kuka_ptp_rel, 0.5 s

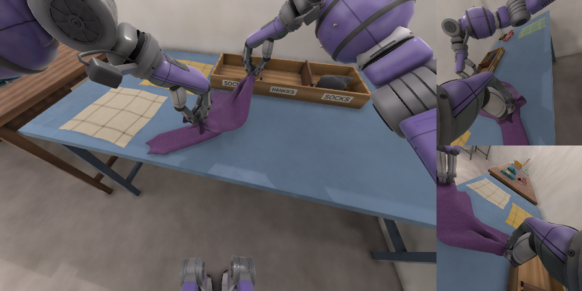R joints 116 26 -55 60 89 -83 -38, 663 -114 135, 0 -1 -100, 39 92 -1, 0, tips 16 42 122, 20 58 125, 4 56 125, -12 51 122. L joints 144 51 -99 124 98 -51 8, 447 53 137, 0 0 -100, -42 91 0, 0, tips 17 -43 122, 22 -58 125, 4 -54 124, -12 -52 122. Torso joints 282. Base. Head 0 54. Camera 197 1 374, 59 0 -81, 0 -100 0

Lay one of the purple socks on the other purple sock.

R: PTP_REL {A1 0.05, A2 -0.16, A3 -0.05, A4 -0.20, A5 -0.05, A6 0.01, A7 -0.04}
L: PTP_REL {A1 -0.05, A2 0.10, A3 0.00, A4 -0.05, A5 0.07, A6 0.02, A7 -0.17}
SET_base({forward 17.7, left 58.0, turn_left 0.00})
